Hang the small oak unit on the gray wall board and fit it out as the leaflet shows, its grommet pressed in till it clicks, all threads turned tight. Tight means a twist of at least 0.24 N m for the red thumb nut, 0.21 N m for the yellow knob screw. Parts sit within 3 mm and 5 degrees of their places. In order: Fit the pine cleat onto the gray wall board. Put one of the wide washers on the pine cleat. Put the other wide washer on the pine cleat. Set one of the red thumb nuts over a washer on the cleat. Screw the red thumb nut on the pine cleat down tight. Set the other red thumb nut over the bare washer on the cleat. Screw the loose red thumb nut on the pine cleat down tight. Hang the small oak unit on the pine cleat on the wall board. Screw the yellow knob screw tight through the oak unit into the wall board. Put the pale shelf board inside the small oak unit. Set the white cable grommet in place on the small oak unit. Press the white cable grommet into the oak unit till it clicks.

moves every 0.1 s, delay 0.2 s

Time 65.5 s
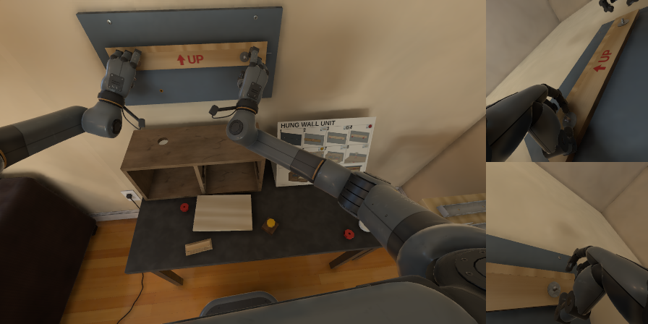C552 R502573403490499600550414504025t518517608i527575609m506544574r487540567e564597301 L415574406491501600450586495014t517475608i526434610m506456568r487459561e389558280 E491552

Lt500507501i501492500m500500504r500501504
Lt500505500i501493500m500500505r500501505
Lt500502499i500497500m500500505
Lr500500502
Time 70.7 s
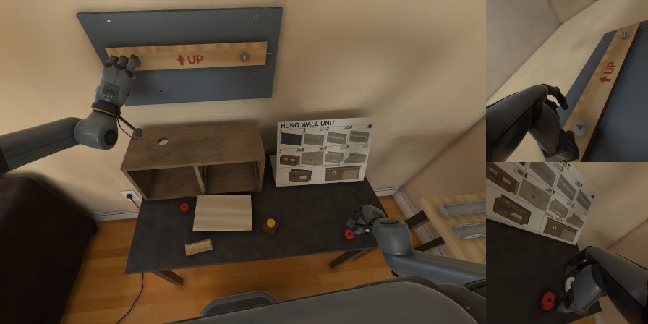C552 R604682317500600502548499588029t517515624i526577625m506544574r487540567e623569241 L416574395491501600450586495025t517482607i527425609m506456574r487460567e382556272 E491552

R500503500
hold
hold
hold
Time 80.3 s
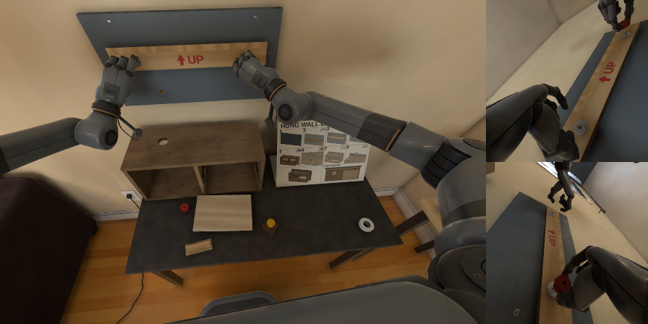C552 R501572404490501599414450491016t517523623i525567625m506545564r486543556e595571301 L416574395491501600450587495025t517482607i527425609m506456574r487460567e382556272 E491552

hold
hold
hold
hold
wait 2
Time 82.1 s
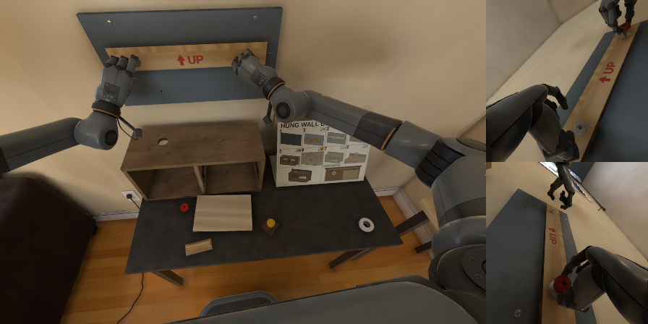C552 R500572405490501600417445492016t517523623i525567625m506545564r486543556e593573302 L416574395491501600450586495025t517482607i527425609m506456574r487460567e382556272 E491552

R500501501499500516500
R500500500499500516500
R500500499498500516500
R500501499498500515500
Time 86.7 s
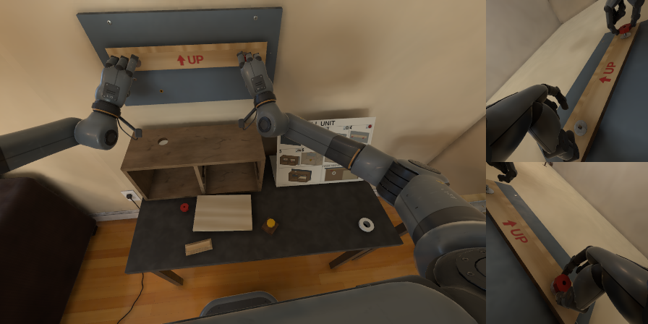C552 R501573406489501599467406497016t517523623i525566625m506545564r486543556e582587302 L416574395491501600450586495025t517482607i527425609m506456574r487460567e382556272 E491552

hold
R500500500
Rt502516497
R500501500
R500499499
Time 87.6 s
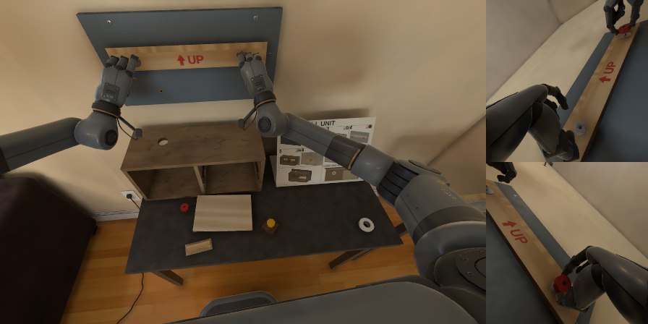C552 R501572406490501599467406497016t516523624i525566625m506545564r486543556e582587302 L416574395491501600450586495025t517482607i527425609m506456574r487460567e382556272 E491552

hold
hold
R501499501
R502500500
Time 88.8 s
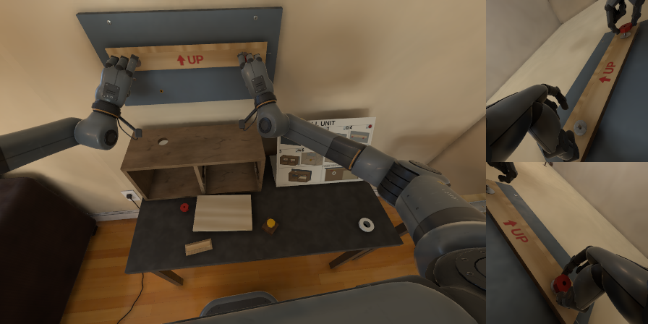C552 R501573406489501599467406497016t517523624i525566625m506545564r486543556e582587301 L416574395491501600450586495025t517482607i527425609m506456574r487460567e382556272 E491552

R500499502
hold
R500499501
R499499500
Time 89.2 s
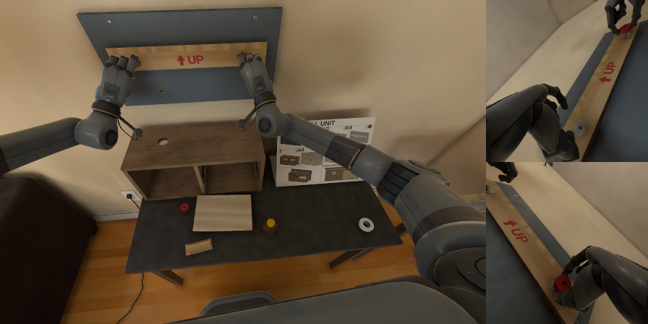C552 R501573406489501599467406497016t517523624i525566625m506545564r486543556e582587302 L416574395491501600450586495025t517482607i527425609m506456574r487460567e382556272 E491552

R499500500
R499501500
R499501499
R498500499
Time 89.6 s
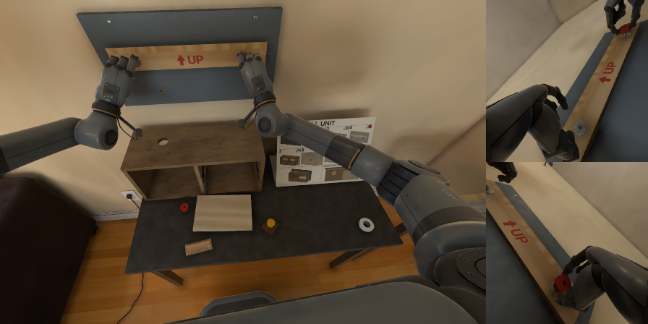C552 R501573406489501599467406497016t517523624i525566625m506545564r486543556e582587302 L416574395491501600450586495025t517482607i527425609m506456574r487460567e382556272 E491552

R499499500
R500499501
R500500502
R500500502
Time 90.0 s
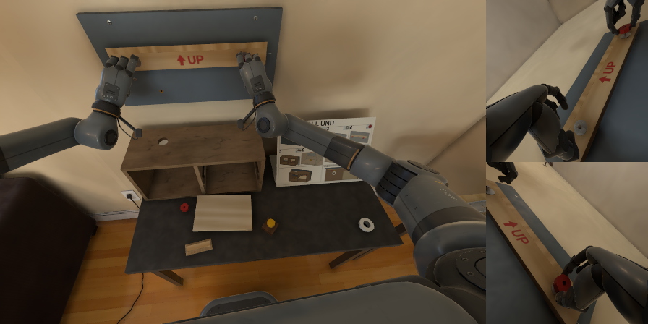C552 R501573406489501599467406497016t517523624i525566625m506545564r486543556e582588302 L416574395491501600450587495025t517482607i527425609m506456574r487460567e382556272 E491552

hold
R502499502
R501499501
R501499500
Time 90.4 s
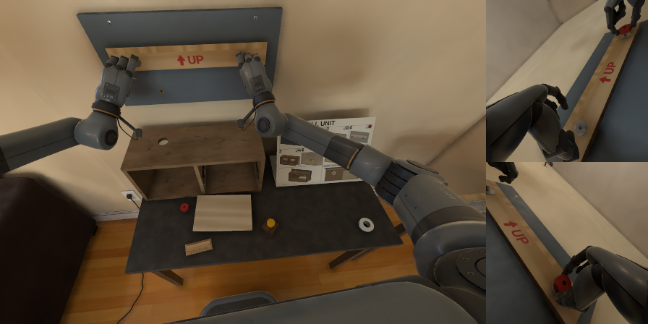C552 R501573406489501599467406497016t517523624i525566625m506545564r486543556e582587302 L416574395491501600450587495025t517482607i527425609m506456574r487460567e382556272 E491552

R501499500
R501498499
hold
R500499501
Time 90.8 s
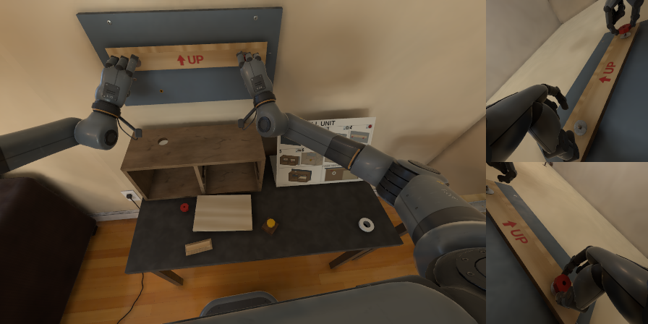C552 R501572406490501599467406497016t517523624i525566625m506545564r486543556e582587301 L416574395491501600450586495025t517482607i527425609m506456574r487460567e382556272 E491552

hold
R499500501
R500500502
hold
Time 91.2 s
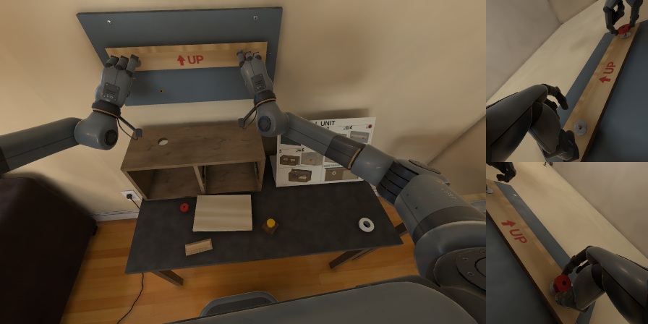C552 R501572406490501599467406497016t517523624i525566625m506545564r486543556e582587302 L416574395491501600450586495025t517482607i527425609m506456574r487460567e382556272 E491552

R500500502
hold
R499500501
R500500502
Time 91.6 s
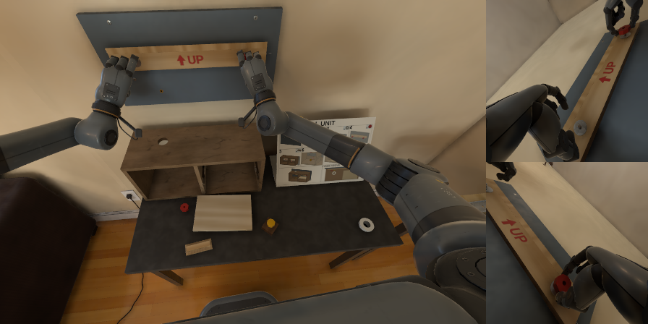C552 R501572407490501599467406497016t517523624i525566625m506545564r486543556e582587302 L416574395491501600450587495025t517482607i527425609m506456574r487460567e382556272 E491552

R500500502
hold
R499499501
R499500501
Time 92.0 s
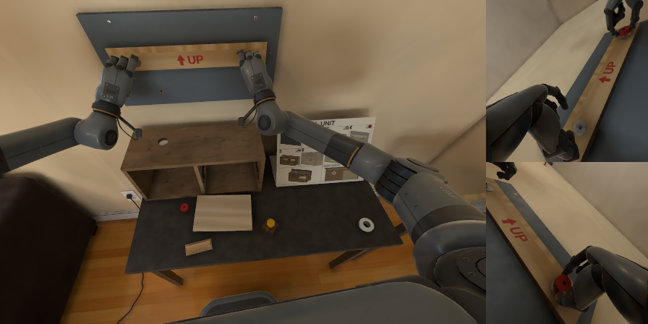C552 R501572408490501599467406497016t517523624i525566625m506545564r486543556e581587302 L416574395491501600450586495025t517482607i527425609m506456574r487460567e382556272 E491552

R499500502
hold
R499499503
hold
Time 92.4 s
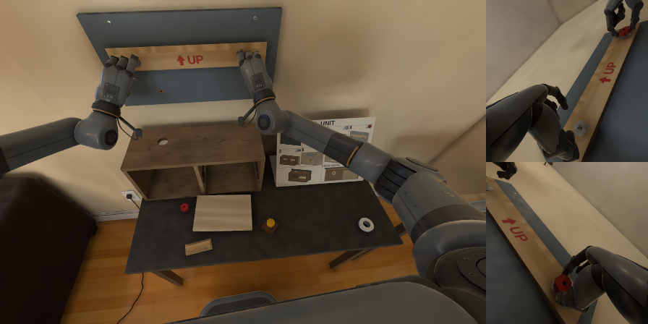C552 R501572408489501599467406497016t517523624i525566624m506545564r486543556e580587303 L416574395491501600450586495025t517482607i527425609m506456574r487460567e382556272 E491552

R500500503i499486496
hold
hold
hold
R500501501
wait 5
R499500501
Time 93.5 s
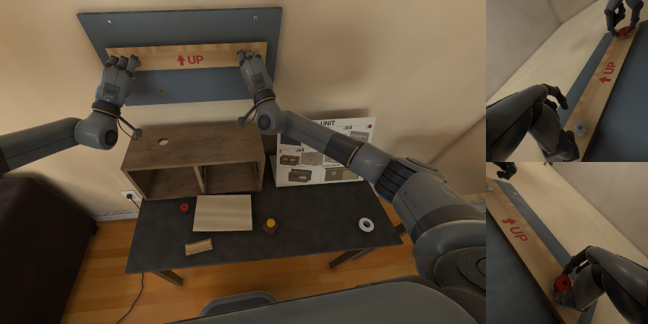C552 R501572408489501599467406497016t517523624i525567625m506545564r486543556e581587303 L416574395491501600450586495025t517482607i527425609m506456574r487460567e382556272 E491552

hold
hold
R499500500
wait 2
R499500500500500503500
R500501500499500507500
R500501500499500510500
R500501500499500513500
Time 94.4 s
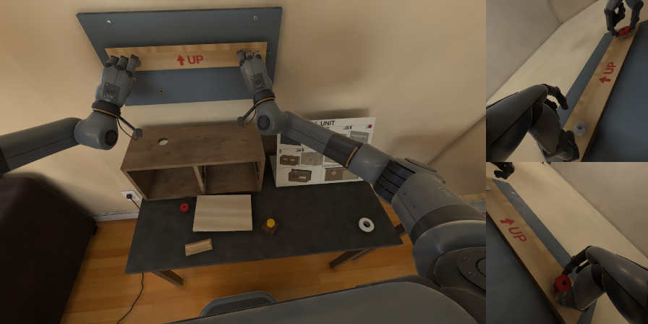C552 R501572408489501599472404498016t516523623i525567625m506545564r486543556e580588302 L416574395491501600450586495025t517482607i527425609m506456574r487460567e382556272 E491552

R500501500498500514500
R499501500498500513500
R499501500499500509500
hold
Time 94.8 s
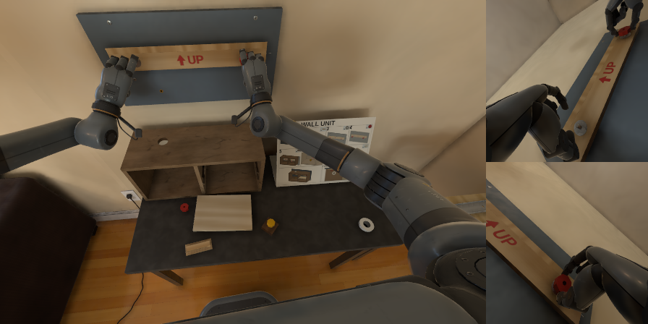C552 R501572408489501599491400500016t516524623i525567625m506545564r486543556e575591302 L416574395491501600450586495025t517482607i527425609m506456574r487460567e382556272 E491552

hold
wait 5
R499499500t504511498i499490497
R499498500t501503500i500498500
R499497500t500499500i500501500
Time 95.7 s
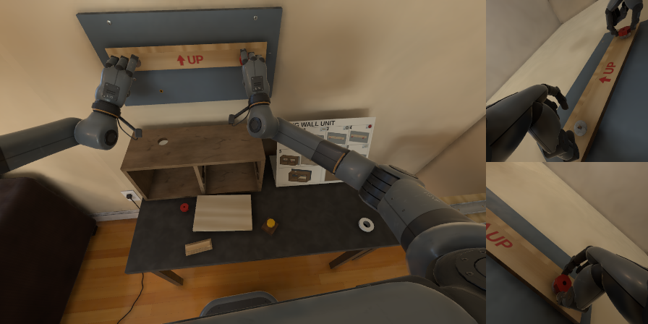C552 R501573408489500599494400500016t516524623i525567625m506545564r486543556e575592302 L416574395491501600450586495025t517482607i527425609m506456574r487460567e382556272 E491552

R498496500t500499500i500502500
R498496500501501500500t500499500i500502500
R499496500t501499500i500503500
R499496500t502496499i501507500m500499503r500499502
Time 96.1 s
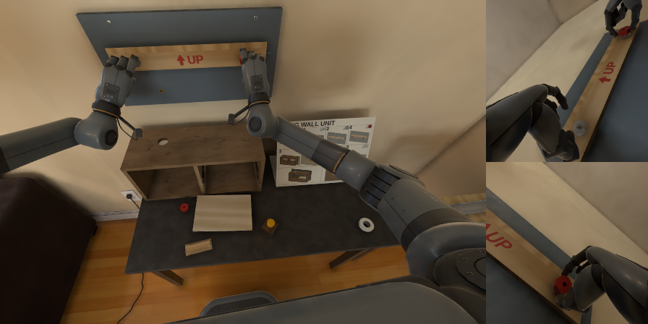C552 R501572408489500599494400500021t514519624i525569625m506545564r486543556e574592302 L416574395491501600450586495025t517482607i527425609m506456574r487460567e382556272 E491552

R499496500t503490499i501512500m500499507r500499505
R499496500t504485499i502516500m500498507r500499505
R499497499t503483499i501514500m500500507r500499505
R499498499t501491500m500500505r500499505
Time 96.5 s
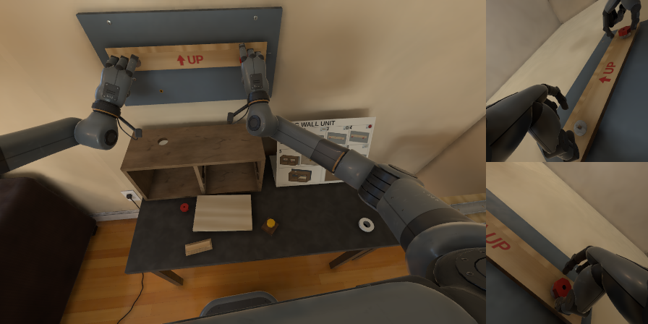C552 R500570408489500599494400499035t517510623i527580625m506544569r487542560e574592302 L416574395491501600450586495025t517482607i527425609m506456574r487460567e382556272 E491552

R500499500t499499501r500499505
R500498500t499503501m500500502r500499504
R500498500
R499497500
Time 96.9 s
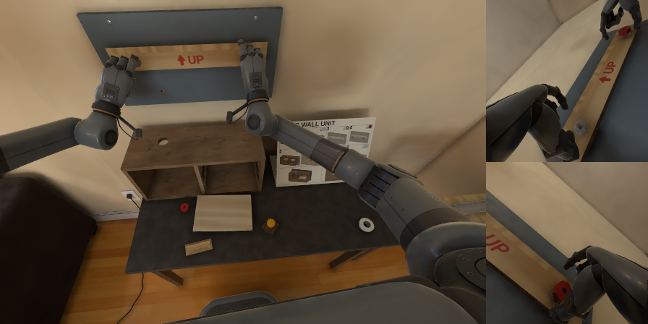C552 R500569408490500599494400499047t517502624i527589625m506544574r487541566e574592302 L416574395491501600450586495025t517482607i527425609m506456574r487460567e382556272 E491552

R499497499500501500500t500501500
R499497499
R499497499
R493491499
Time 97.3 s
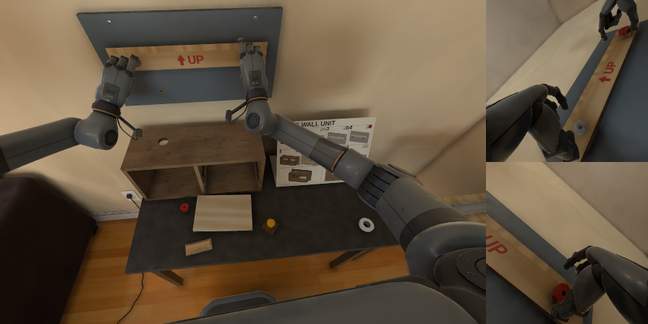C552 R500568408490500600494400499047t517503624i527589625m506543575r487540567e574592302 L416574395491501600450587495025t517482607i527425609m506456574r487460567e382556272 E491552

R487486498
R487483498t501505500
R493483498t501509501
R503484499t499511501
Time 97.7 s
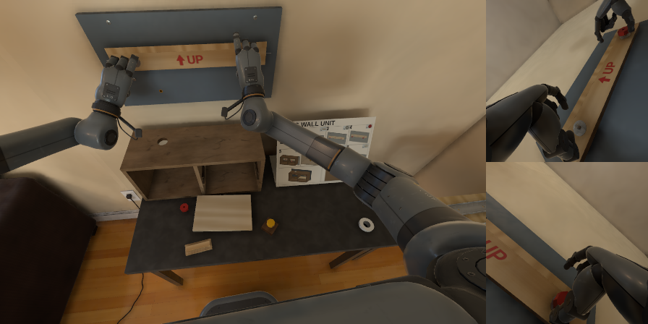C552 R495564407490500600494400500053t518496623i527589625m506543575r487540567e571591303 L416574395491501600450586495025t517482607i527425609m506456574r487460567e382556271 E491552

R511486500501500500500t498511501
R518492502t496509500
R524498503t493507500 L504499500
R523506504t491502500
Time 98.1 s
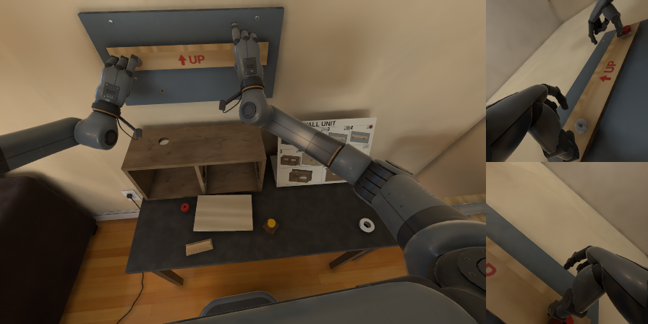C552 R498558407489499599495400499042t523508624i527589625m506544575r487540567e574590304 L416574395491501600450587495025t517482607i527425609m506456574r487460567e383556272 E491552

R517512504t493496500 L503500502
R508517504t495492500 L500501502
R498518502t498490499 L498501501
R489512500t500491499
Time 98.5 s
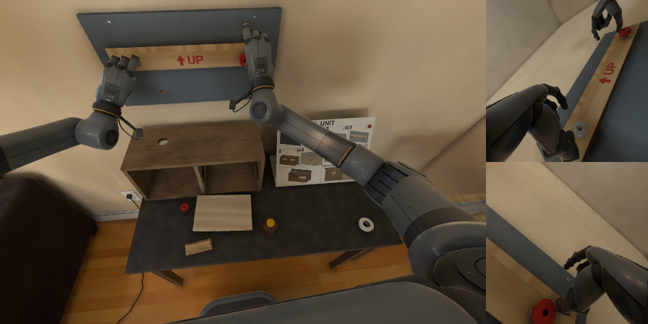C552 R504561408490499600495400499038t513511624i527589625m506544575r487540567e577590302 L416574395491501600450586495025t517482607i527425609m506456574r487460567e382556272 E491552

R484509499t503490499 L498500499
R479504498t506492500 L497500499
R477499497 L496501499
R480491496t511502501
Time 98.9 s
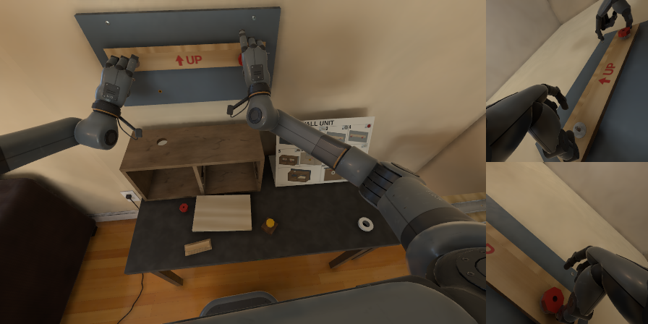C552 R499565408491500600494400499051t506499622i527589625m506544575r487540567e572591303 L415574395491501600450586495025t517482607i527425609m506456574r487460567e381556271 E491552

R486484496t513506502 L496500498
R497480497t511510502
R510484499t505511501 L501498498
R519494501t502509501 L505499500
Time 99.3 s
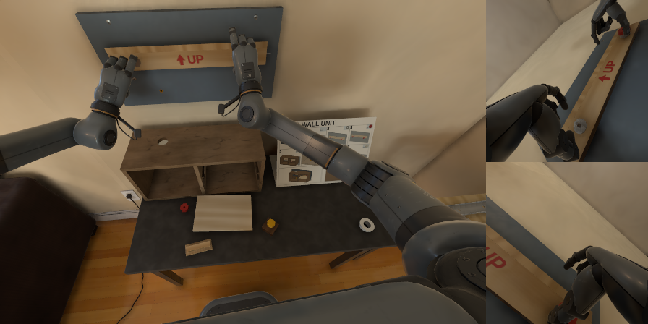C552 R495561407490499599494400499051t520498623i527589625m506544575r487540567e572591304 L415575395491501600450587495025t517482607i527425609m506456574r487460567e383556271 E491552

R522500503t497503500 L507500503
R517502504500501500500t495499500
Rt492494500
R504505503t491491499
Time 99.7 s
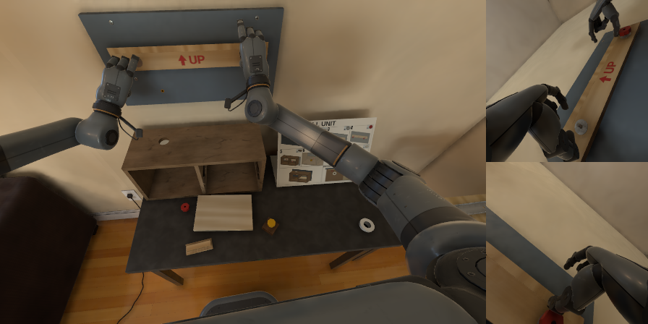C552 R501558408490499599495400498038t525511624i527589625m506544575r487540567e575590303 L416574395491501600450587495025t517482607i527425609m506456574r487460567e383556272 E491552

R502505503t490489499
Rt491488499 L500500501
R500506502t493488498 L499500500
R503510502t496488498 L498500500
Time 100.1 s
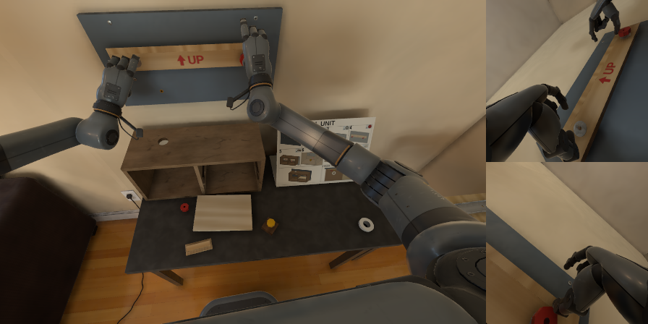C552 R502558408491499600495400498040t515509624i527589625m506544575r487540567e575590303 L416574395491501600450587495025t517482607i527425609m506456574r487460567e382556272 E491552

R506514502t499488498
R504517502t502489499
R497516501t504491499
R489513500t505495500 L499500500
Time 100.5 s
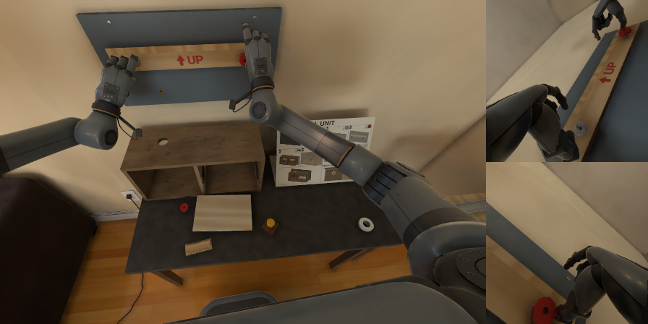C552 R504561408491499600495400498049t511500622i527589625m506544575r487540567e576590302 L416574395491501600450586495025t517482607i527425609m506456574r487460567e382556272 E491552

R484508498t506498500
R481502497t507502501
R481496498500499500500t508505501
R486489498t507508501 L499500499
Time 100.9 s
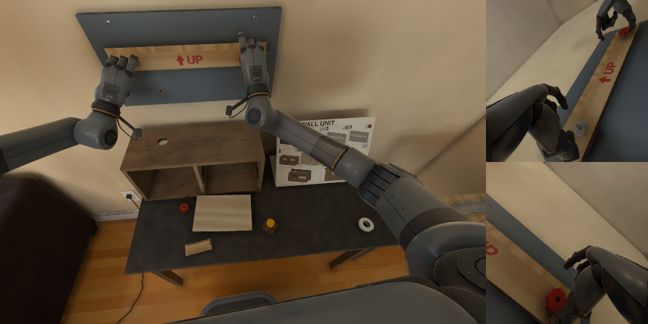C552 R499565408491499600494400499055t513494622i527589625m506544575r487540567e572592303 L416574395491501600450586495025t517482607i527425609m506456574r487460567e382556271 E491552

R494484498t505511501 L500500499
R503484499t501510500
R511489500t498508500
R518494501t496506500 L503499500
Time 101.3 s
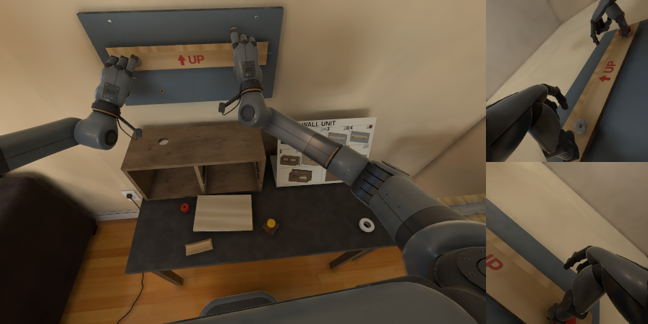C552 R496560408490499599494400499048t522501623i527589625m506544575r487540567e572591304 L416574395491501600450587495025t517482607i527425609m506456574r487460567e383556272 E491552

R522499502
R521506503 L503499501
R517513504499501499500t492496500
R508518504t493492500
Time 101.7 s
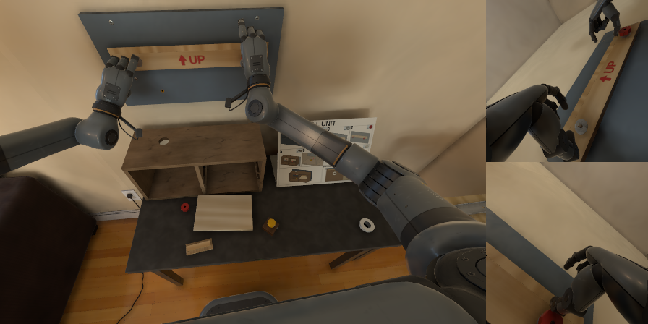C552 R502558408490499599495400498036t521513623i527589625m506544575r487540567e576590303 L416574395491501600450587495025t517482607i527425609m506456574r487460567e383556273 E491552

R498519503t494490500 L499501501
R487515501t497489500 L497501500
R482511500t501490500
R479504498500499500500t505492500 L497501499
